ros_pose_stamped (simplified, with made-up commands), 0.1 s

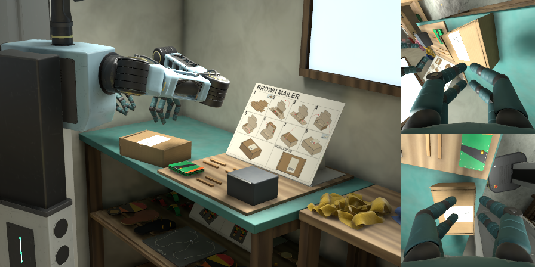R 458 -98 1035, 1 1 -100, -98 19 -1, 39, tips 18 -28 131, 19 28 131, -19 27 132, -19 -27 131. L 554 132 1018, -1 -74 -67, 48 58 -65, 4, tips 19 10 131, 19 -10 131, -19 -10 131, -19 10 131. Base. Camera -1217 -1153 1561, 84 46 -28, 48 -88 2
right_pose: {position: {x: 0.4584, y: -0.0981, z: 1.0346}, orientation: {x: -0.636, y: 0.771, z: -0.002, w: 0.007}}
right_gripper: {position: 0.0393}
right_thumb: {thumb_x: 0.0183, thumb_y: -0.0279, thumb_z: 0.1315}
right_index: {index_x: 0.0186, index_y: 0.0276, index_z: 0.1314}
right_middle: {middle_x: -0.0186, middle_y: 0.0275, middle_z: 0.1317}
right_ring: {ring_x: -0.0186, ring_y: -0.0275, ring_z: 0.1312}
left_pose: {position: {x: 0.5544, y: 0.1318, z: 1.0177}, orientation: {x: 0.227, y: 0.885, z: -0.395, w: 0.098}}
left_gripper: {position: 0.0042}
left_thumb: {thumb_x: 0.0189, thumb_y: 0.0103, thumb_z: 0.1310}
left_index: {index_x: 0.0186, index_y: -0.0101, index_z: 0.1313}
left_middle: {middle_x: -0.0186, middle_y: -0.0101, middle_z: 0.1309}
left_ring: {ring_x: -0.0186, ring_y: 0.0104, ring_z: 0.1309}
base: {forward: 0.0000, left: 0.0000, turn_left: 0.000}

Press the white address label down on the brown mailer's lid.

right_pose: {position: {x: 0.4545, y: -0.1088, z: 1.0407}, orientation: {x: -0.639, y: 0.770, z: -0.001, w: 0.002}}
right_gripper: {position: 0.0401}
right_thumb: {thumb_x: 0.0183, thumb_y: -0.0284, thumb_z: 0.1315}
right_index: {index_x: 0.0186, index_y: 0.0274, index_z: 0.1313}
right_middle: {middle_x: -0.0186, middle_y: 0.0281, middle_z: 0.1316}
right_ring: {ring_x: -0.0186, ring_y: -0.0282, ring_z: 0.1312}
left_pose: {position: {x: 0.5545, y: 0.1320, z: 1.0177}, orientation: {x: 0.227, y: 0.885, z: -0.395, w: 0.098}}
left_thumb: {thumb_x: 0.0189, thumb_y: 0.0109, thumb_z: 0.1313}
left_index: {index_x: 0.0186, index_y: -0.0094, index_z: 0.1308}
left_middle: {middle_x: -0.0186, middle_y: -0.0106, middle_z: 0.1310}
left_ring: {ring_x: -0.0186, ring_y: 0.0107, ring_z: 0.1310}
base: {forward: 0.0001, left: 0.0000, turn_left: 0.000}
